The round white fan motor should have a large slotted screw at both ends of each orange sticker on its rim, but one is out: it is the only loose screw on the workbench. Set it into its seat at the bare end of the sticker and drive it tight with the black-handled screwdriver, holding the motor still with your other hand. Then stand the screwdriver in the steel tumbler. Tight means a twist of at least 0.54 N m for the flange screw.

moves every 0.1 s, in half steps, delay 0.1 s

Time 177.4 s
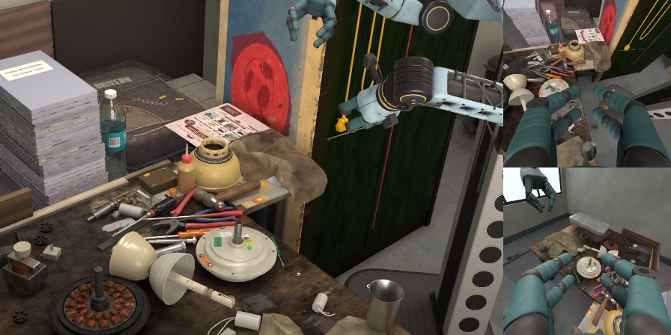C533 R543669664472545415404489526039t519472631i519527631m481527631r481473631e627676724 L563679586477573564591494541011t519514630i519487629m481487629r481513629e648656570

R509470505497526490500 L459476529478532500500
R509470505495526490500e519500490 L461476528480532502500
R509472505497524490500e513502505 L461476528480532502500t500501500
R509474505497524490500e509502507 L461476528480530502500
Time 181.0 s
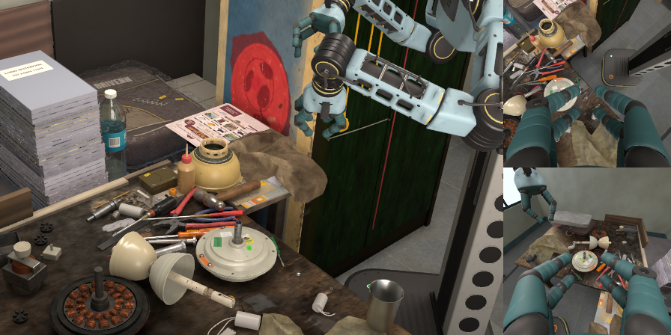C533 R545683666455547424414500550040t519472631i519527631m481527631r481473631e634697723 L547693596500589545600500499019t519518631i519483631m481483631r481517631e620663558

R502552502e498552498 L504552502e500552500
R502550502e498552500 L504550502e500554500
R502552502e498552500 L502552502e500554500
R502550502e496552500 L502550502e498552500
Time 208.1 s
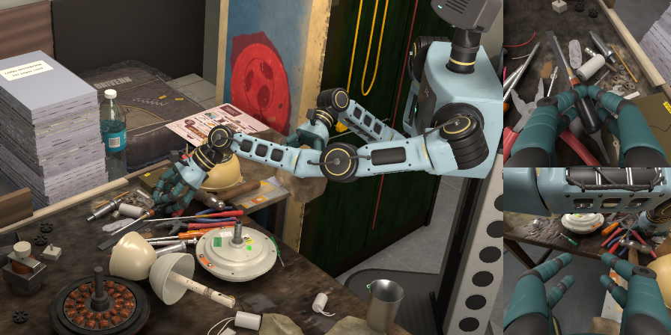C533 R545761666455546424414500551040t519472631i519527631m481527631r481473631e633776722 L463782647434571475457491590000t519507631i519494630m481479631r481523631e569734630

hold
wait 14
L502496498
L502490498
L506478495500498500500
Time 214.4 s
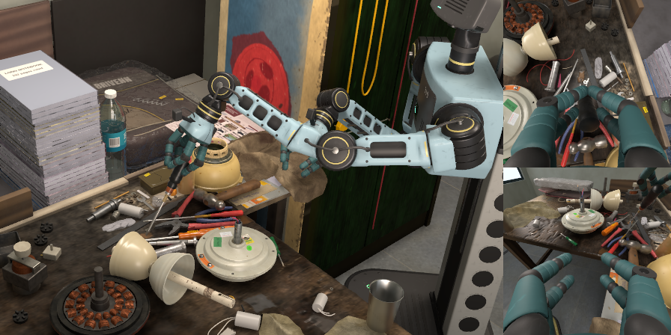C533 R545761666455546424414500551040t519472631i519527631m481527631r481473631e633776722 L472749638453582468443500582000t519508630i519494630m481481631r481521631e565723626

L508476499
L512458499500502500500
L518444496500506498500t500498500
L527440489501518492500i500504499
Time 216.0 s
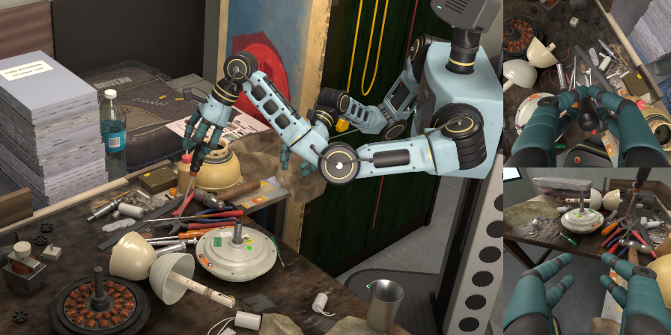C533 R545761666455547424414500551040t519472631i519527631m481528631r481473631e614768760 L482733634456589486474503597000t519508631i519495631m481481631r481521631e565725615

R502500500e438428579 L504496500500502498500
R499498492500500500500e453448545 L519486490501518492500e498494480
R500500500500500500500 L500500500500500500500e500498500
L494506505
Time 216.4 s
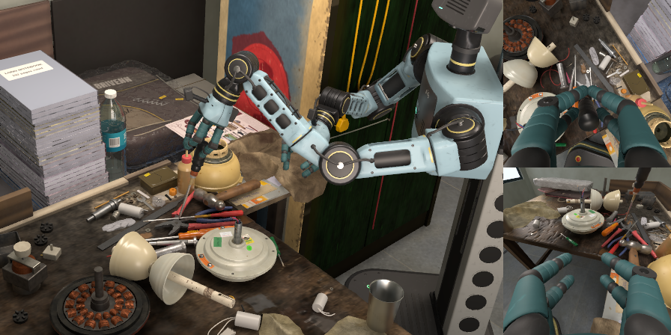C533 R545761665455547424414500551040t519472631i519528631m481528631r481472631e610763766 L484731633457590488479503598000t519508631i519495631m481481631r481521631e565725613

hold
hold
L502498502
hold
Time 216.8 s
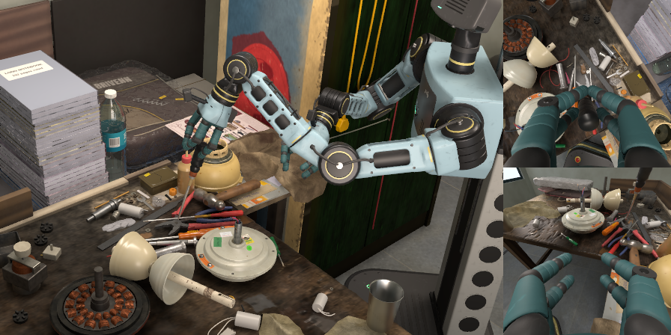C533 R545761665455547424414500551040t519472631i519528631m481528631r481472631e610763766 L482733634456589486475503597000t519508631i519495631m481481631r481521631e565725615

hold
hold
R498500498
R484506486498504496500 Li500503498
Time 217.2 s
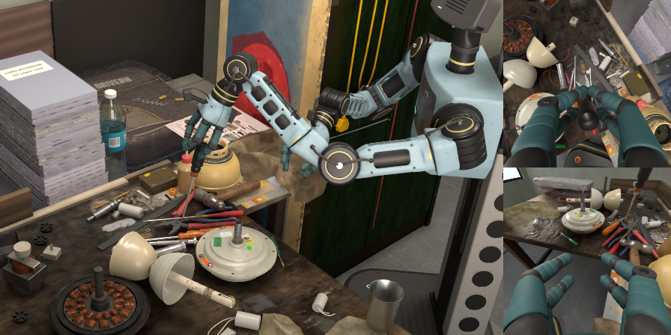C533 R545761665455547424414500551040t519472631i519528631m481528631r481472631e610763766 L482733634456589486475503597000t519508631i519495631m481481631r481521631e565725615

R462514462497512492500e469510455
R440524430495520489500e449512423
R426528397496524486500e434506393
R427528365499526488500e427496365
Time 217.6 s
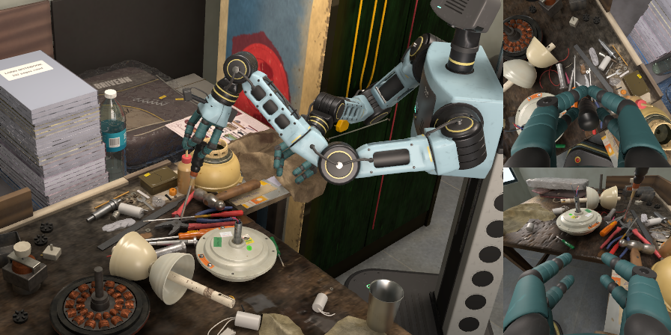C533 R538764657452548426418506557040t519472631i519528631m481528631r481472631e603765754 L482733634456589486475503597000t519508631i519494630m481481631r481521631e565725615

R438518342503526492500e425480347
R457506332506524499500e434464342
R476490340509520507500e447452351
R493480360509516511500e464448371
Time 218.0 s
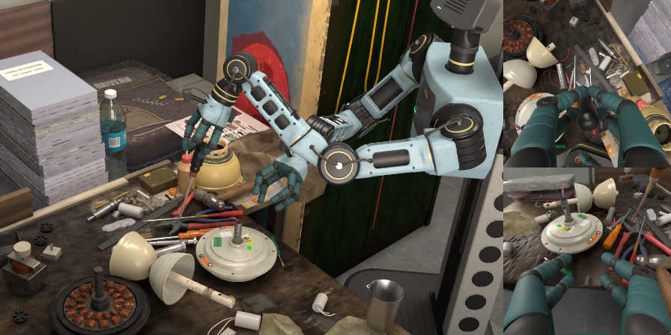C533 R527768630444552435428508569040t519472631i519528631m481528631r481472631e591760728 L482733634456589486475503597000t519507630i519494630m481481631r481521631e565725615

R500476393507512513500e477454400
R505480433505506511500e489468437
R504486467e495484468
hold
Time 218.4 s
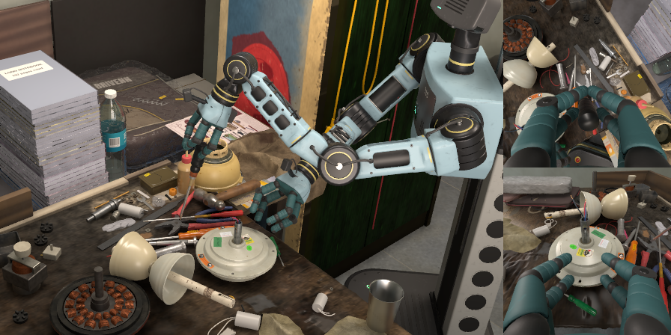C533 R526765612437551441432500573040t519472631i519528631m481528631r481472631e589754714 L482733634456589486475503597000t519507630i519494630m481481631r481521631e565725615

hold
hold
hold
hold
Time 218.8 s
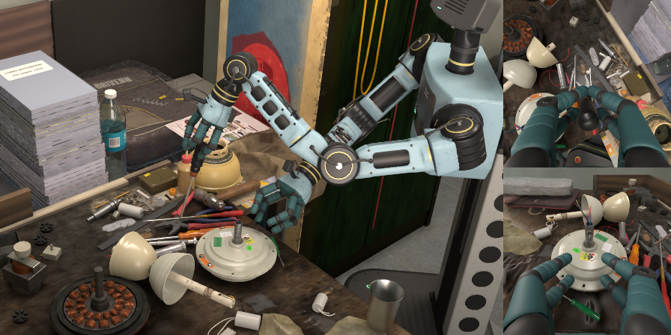C533 R527765612437550441432500573040t519472631i519528631m481528631r481472631e588754714 L482733634456589486475503597000t519507630i519494630m481481631r481521631e565725615

hold
hold
hold
hold
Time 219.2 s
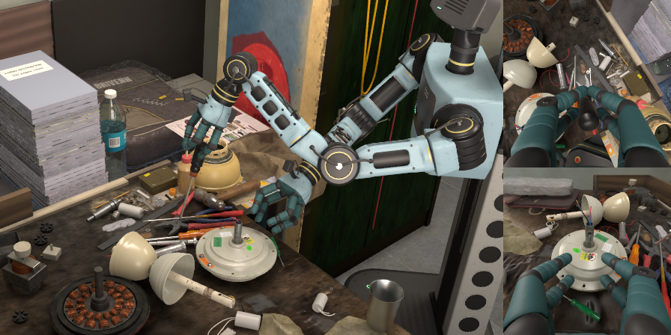C533 R527765612437550441432500573040t519472631i519528631m481528631r481472631e588754714 L482733634456589486475503597000t519507630i519494630m481481631r481521631e565725615

hold
hold
hold
hold
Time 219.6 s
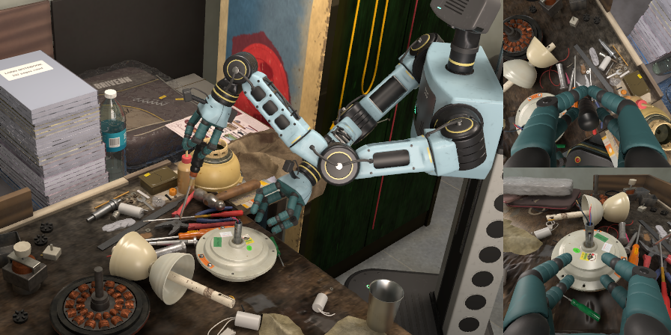C533 R527765612437550441432500573040t519472631i519528631m481528631r481472631e588754714 L482733634456589486475503597000t519507630i519494630m481481631r481521631e565725615

hold
hold
hold
hold
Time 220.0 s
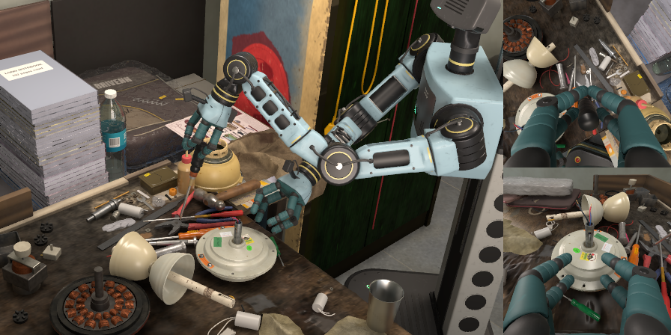C533 R527765612437550441432500573040t519472631i519528631m481528631r481472631e588754714 L482733634456589486475503597000t519507630i519494630m481481631r481521631e565725615

hold
hold
R502502502 L506494501500506498500
R500506500 L510490501499514494500
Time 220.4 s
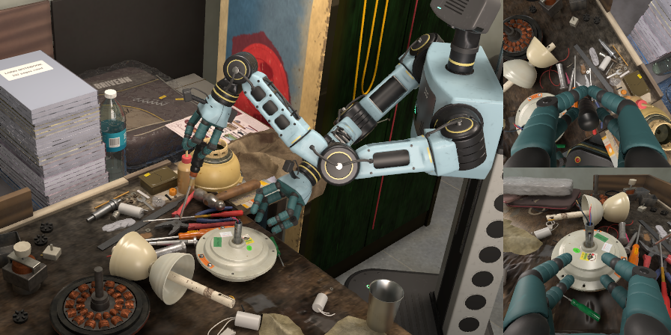C533 R527765612437550441432500573040t519472631i519528631m481528631r481472631e588754714 L482733634456589486475503597000t519507630i519494630m481481631r481521631e565725615

R498512498 L516484498499526488500
R496518496 L520480498500538482500i500504499
R496520496 L524478497499546476500
R498522498 L526474497501552474500
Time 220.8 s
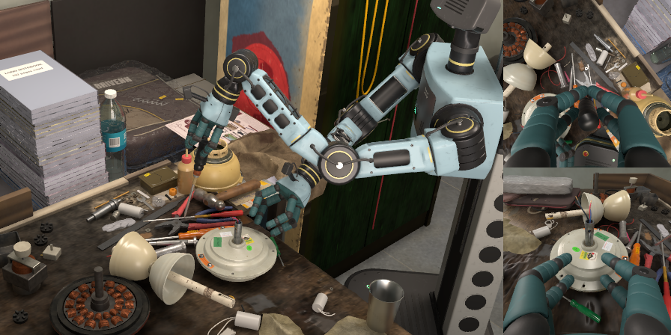C533 R526767611437550441432500573040t519472631i519528631m481528631r481472631e589754713 L485730633462592493492504600000t519507630i519494630m481481631r481521631e564722613

R500518498 L526474499499554474500
R500518500 L526474499499554474500e495448492
R500516502 L528480503497554476500e498448480
R502514502 L533486506498554478500e500450468
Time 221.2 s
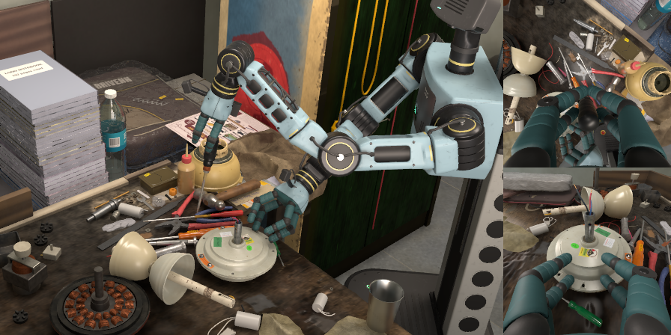C533 R525771611437550441432500573040t519472631i519528631m481528631r481472631e590755713 L489727633476597503525503597000t519508631i519495631m481481631r481521631e563714612

R502510502 L538496512496556482500e500462466
R502512502r500499500 L540502518495556487500e500472468
L543510523493558489500e503484472
L543514525491558491500e501488476
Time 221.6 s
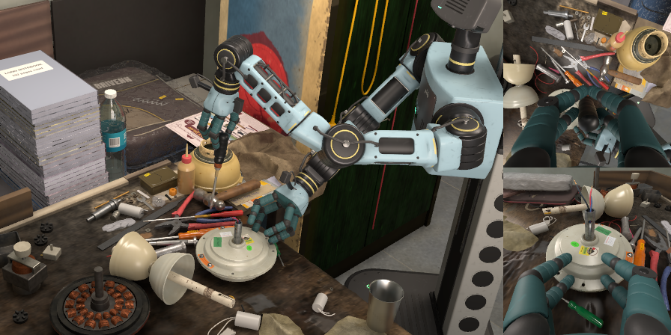C533 R525772610436549441432500573040t519472631i519528631m481528631r481473631e590755713 L496726636488599506557502582000t519508631i519495631m481481631r481521631e563709606

Rr500498500 L543514525491558489500e502490482
Re500504500 L543516525493558489500e502490486
L545520523493556491500i500503498e500496484
L545524521493552493500e502502480
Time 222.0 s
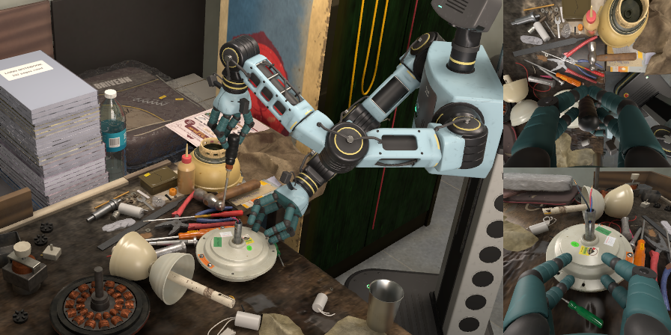C533 R525772610436549441432500573040t519472631i519528631m481528631r481473631e590755713 L503729640495600503582502557000t519508631i519495631m481481631r481521631e564708602

Rr500497501 L544532513493546493500e505506475
L543540509495538494500e508510467
L534538502498528496500e509512469
L526530501498518498500e507508475
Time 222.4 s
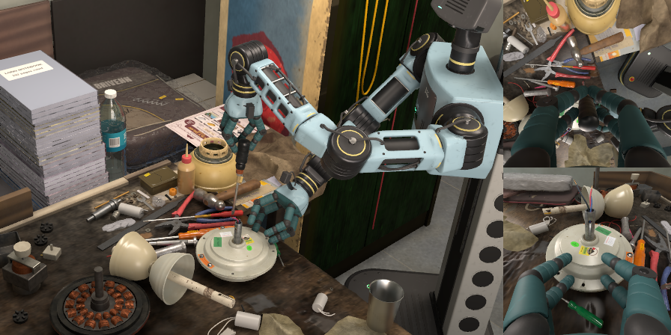C533 R525772610436549441432500573040t519472631i519528631m481528631r481473631e590755713 L511735643498600500594501533000t519508631i519494630m481481631r481521631e566710597

Rm500499500 L514518500500510498500e503500488
Rr500496501 L508508501e502502496
Le498498502
hold
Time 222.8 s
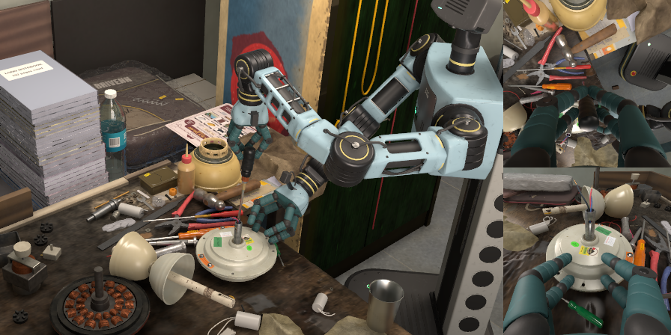C533 R525772610436549441432500573040t519472631i519528631m481528631r481473631e590755713 L513738643499600500596501527000t519508631i519494630m481481631r481521631e566710595

hold
hold
Rr500495501
hold
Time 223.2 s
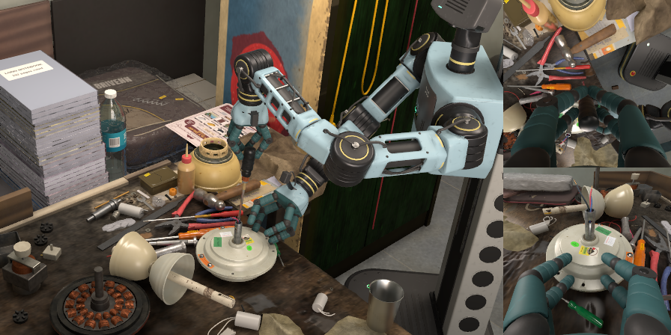C533 R525772610436549441432500573040t519472631i519528631m481528631r481473631e590755713 L513738643500600500596500527000t519508631i519494630m481481631r481521631e566710595

hold
hold
hold
hold
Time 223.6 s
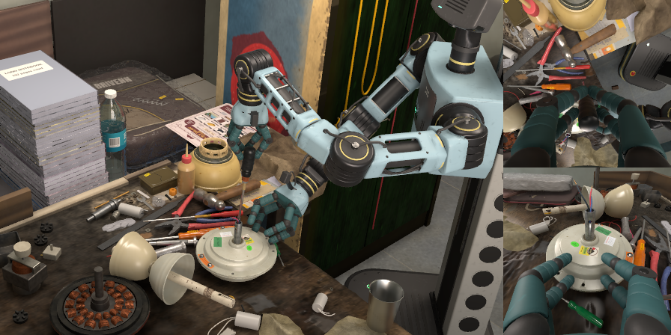C533 R525772610436549441432500573040t519472631i519528631m481528631r481473631e590755713 L513738643500600500596500527000t519508631i519494630m481481631r481521631e566710595

Rr500494501
hold
hold
hold
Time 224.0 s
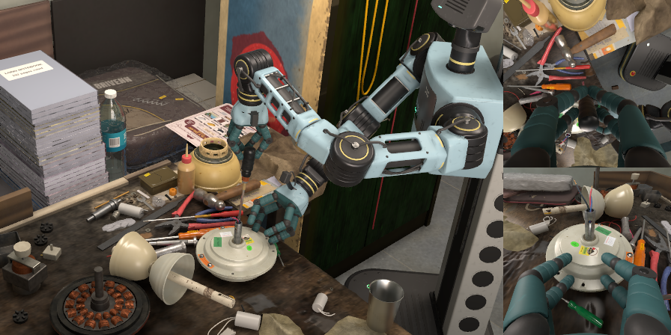C533 R525772610436549441432500573040t519472631i519528631m481528631r481473631e590755713 L513738643500600500596500527000t519508630i519494630m481481631r481521631e566710595

hold
Rr500494501
hold
Rr500493501
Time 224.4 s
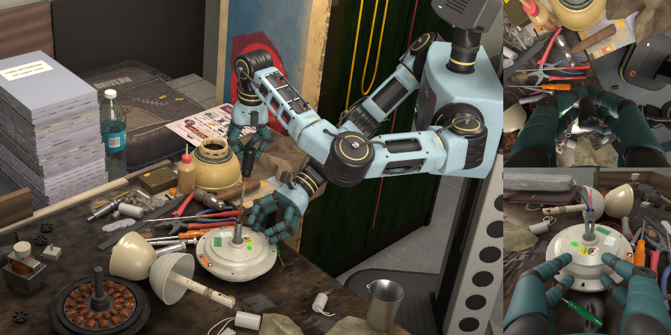C533 R525772610436549441432500573040t519472631i519528631m481528631r481473631e590755713 L513738643500600500596500527000t519508631i519494630m481481631r481521631e566710595

Li500504499
hold
hold
hold
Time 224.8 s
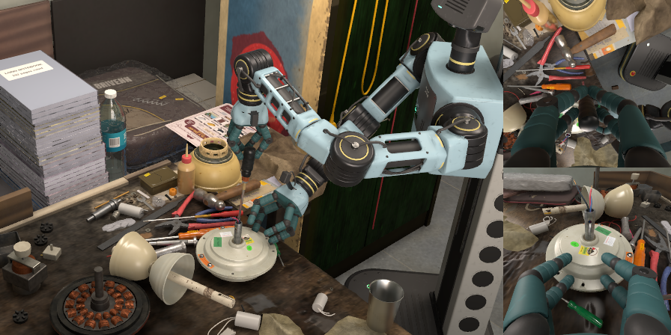C533 R525772611436549441432500573040t519472631i519528631m481528631r481472631e590755713 L513738643500600500596500527000t519508631i519495631m481481631r481521631e566710595

hold
L498502498498500498500
Rr500493501 L495506494498500496500
Rm500500499 L491510491497500492500e497488508
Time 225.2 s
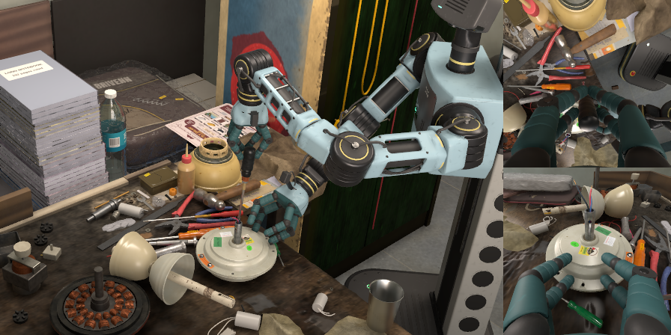C533 R525772611436549441432500573040t519472631i519528631m481528631r481472631e590755713 L513738643500600500596500527000t519508631i519495631m481481631r481521631e566710595

L487514487499500490500e495486511
Re502502500 L486518485499500490500e497484510
Rr500492501 L489520487499500492500e495492511
Re502500498 L493520491499500494500e499492506
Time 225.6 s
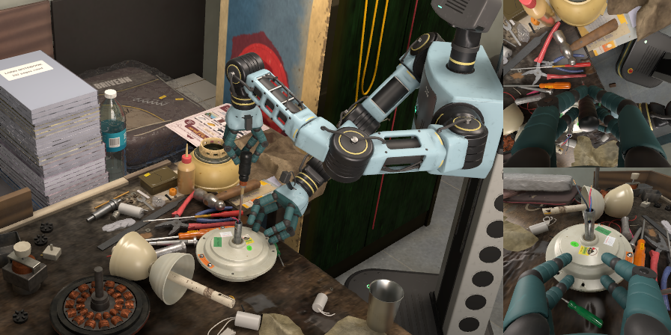C533 R525772611437549440432500573040t519472631i519528631m481528630r481472631e590755713 L511741640506600499596494527000t519508631i519495631m481481631r481521631e565708597

Rm500501501 L498518496e502494500
Re498502500 L500514498e500494498
L500508498e502498498
L500506498i500503498e502496498
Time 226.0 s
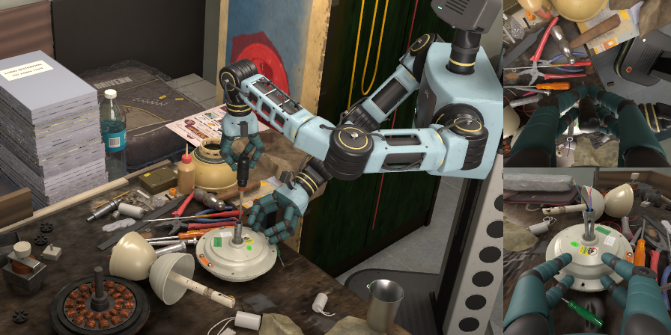C533 R525772611437549440432500573040t519472631i519528631m481528631r481472631e590755713 L510744640508600499596492527000t519508631i519495631m481481631r481521631e566706596

hold
hold
hold
Rm500501501
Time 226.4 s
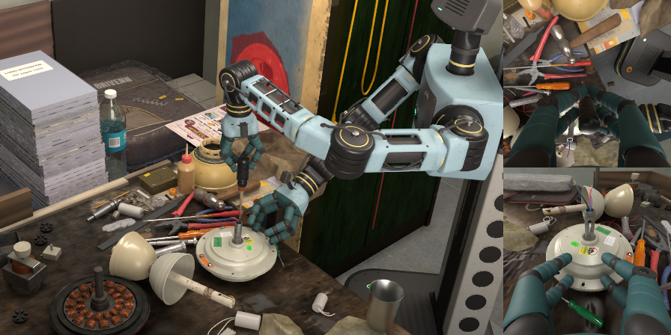C533 R525772611436549441432500573040t519472631i519528631m481528631r481472631e590756713 L510744639508600499596493527000t519508631i519494630m481481631r481521631e566706596

hold
Rr500493501 Li500504499m500488500r500510500
Lr500513500
Lt500497499m500488499r500513499
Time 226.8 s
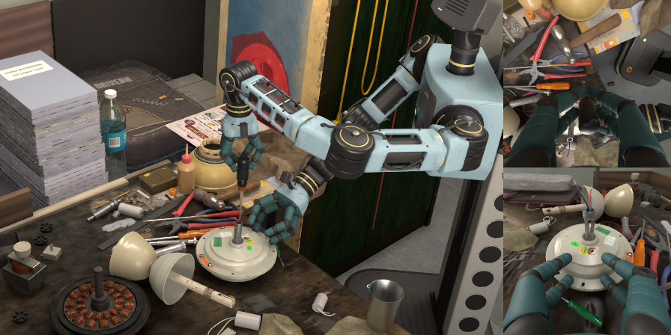C533 R526772611436549441432500573040t519472631i519528631m481528631r481471631e590756713 L510744639508600499596493527000t519508631i519494630m481477631r481524631e566706596

Rr500494501 Lm500494500r500506500
Li500505498m500499500r500499500
Lm500502500r500496500
Lt500496499m500502500r500496500
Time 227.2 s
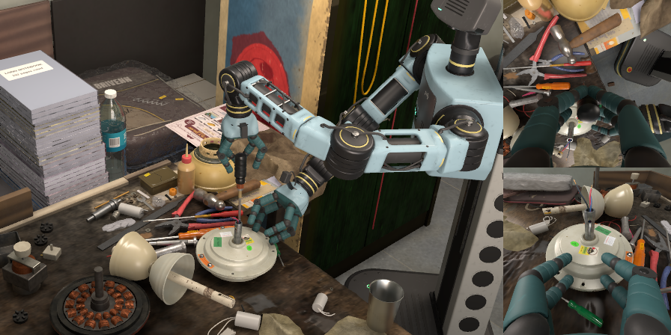C533 R526772611436549441432500573040t519472631i519528631m481528631r481471631e590756713 L510745639508600499596493527000t519507631i519495631m481469631r481532631e566706596

hold
hold
Rr500495501 Lt500497499
hold
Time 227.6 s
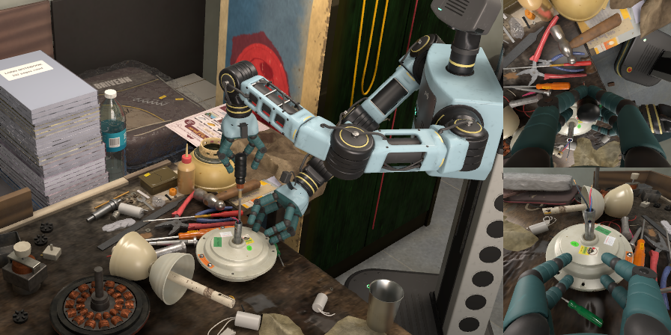C533 R526772611436549441432500573040t519472631i519528631m481528631r481471631e590756713 L510745639508600499596493527000t519507631i519494631m481471630r481529631e566706596

Lm500501501
hold
hold
hold
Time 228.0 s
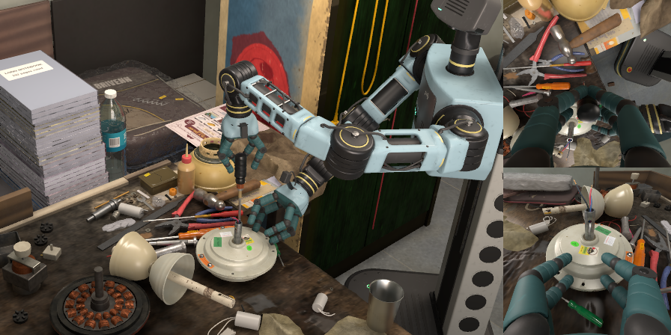C533 R526772611436549441432500573040t519472631i519528631m481528631r481471631e590756713 L510744639508600499596493527000t519507631i519494631m481472631r481529631e566706596

hold
Rm500502500 L500500500
hold
Rr500496501
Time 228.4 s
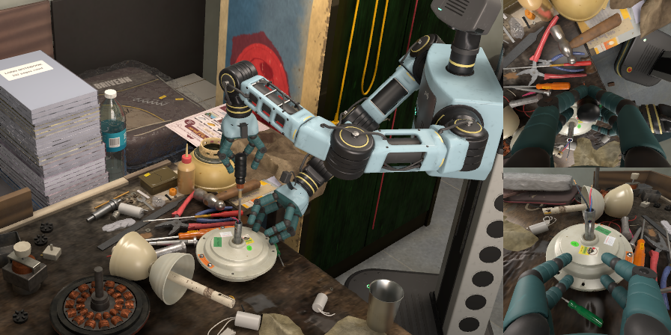C533 R526772611436549441432500573040t519472631i519528631m481528631r481471631e590756713 L510745639508600499596493527000t519507631i519494631m481472631r481529631e566706596

hold
hold
Rm500501501
hold
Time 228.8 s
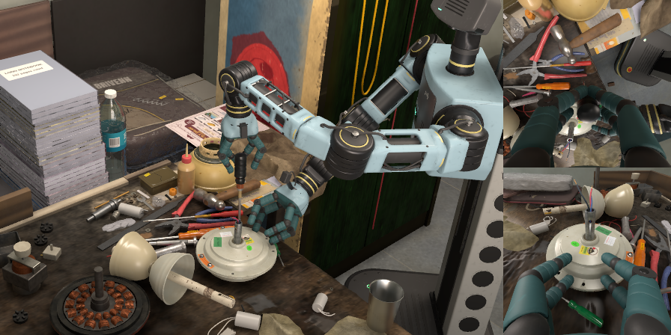C533 R526772610437549440432500573040t519472631i519528631m481528631r481472631e590756713 L510745639508600499596493527000t519507631i519494631m481472631r481529631e566706596

hold
Lt500504500i500496500m500509500r500490500
Lt500510500i500489500m500512499r500488500
Lt500509500r500489500
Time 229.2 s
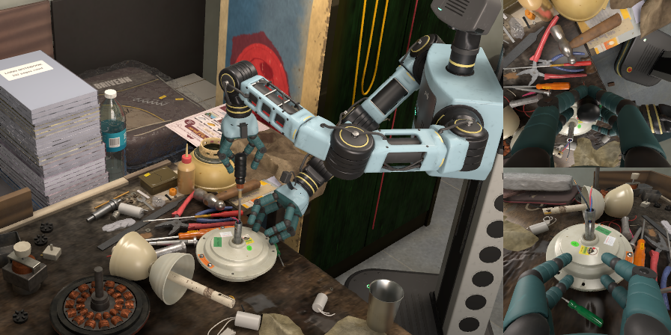C533 R526772611436549441432500573040t519472631i519528631m481528631r481472631e590756713 L510745639508600499596493527000t519509631i519493631m481475631r481525631e566706596

hold
Lm500503500
L502500498
L503500494500500502500
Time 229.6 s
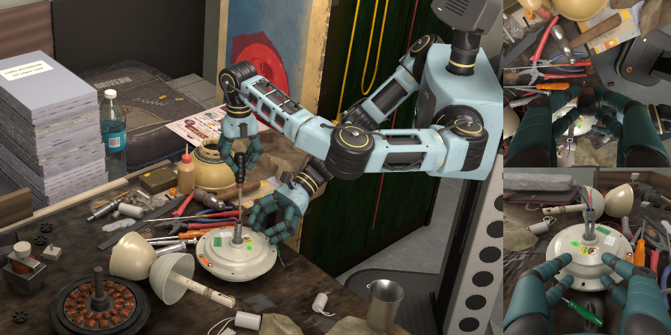C533 R526772611436549441432500573040t519472631i519528631m481528631r481472631e590756713 L510745639508600499596493527017t519516631i519484631m481483631r481517631e566706596

Rr500496501 L505500487500500504500
L506500481501500506500
L507500475501500506500
Rm500501500 L509498473501500508500
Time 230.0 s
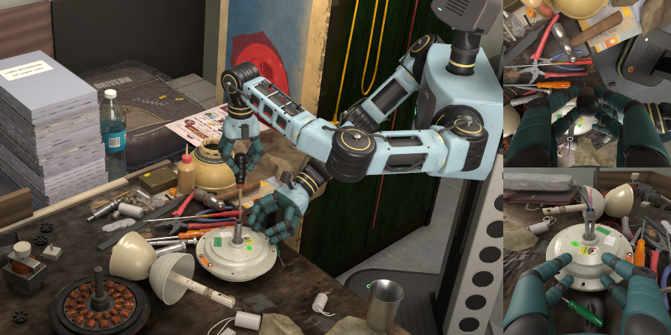C533 R526772611436549441432500573040t519472631i519528631m481528631r481472631e590756713 L510744637505600499596495527017t519517631i519483631m481484631r481517631e567707592

L509498473501500508500
L509498475501500506500
Rm500501500r500496501 L508500479500500504500
L504500485
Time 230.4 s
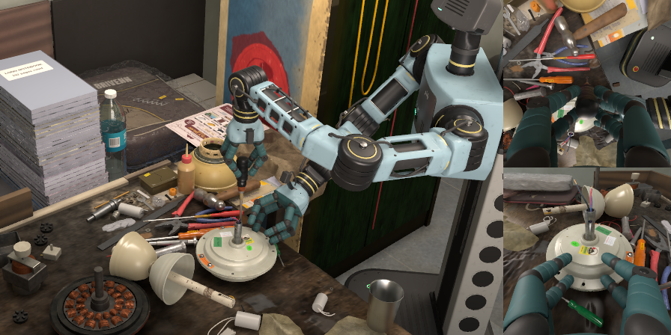C533 R526772611437549441432500573040t519472631i519528631m481528631r481472631e590756713 L512744632501600499596499527017t519517631i519483631m481484631r481517631e570707586

L503500492500500502500
hold
hold
hold
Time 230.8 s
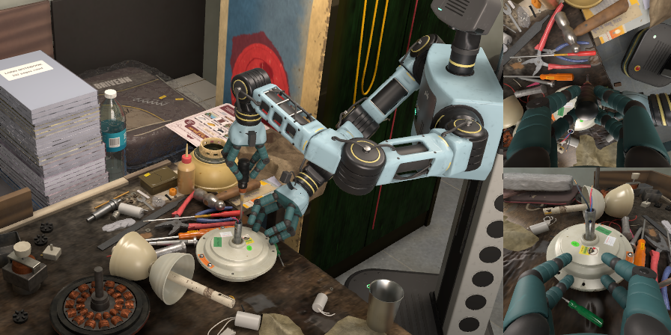C533 R526772610437549440432500573040t519472631i519528631m481528631r481472631e590756713 L512744631500600499596501527017t519517631i519483631m481484631r481517631e570708585

Lt500499500m500501500
Lt500495500i500504500m500505500r500496500
hold
Lt500495500i500504500m500505500r500496500
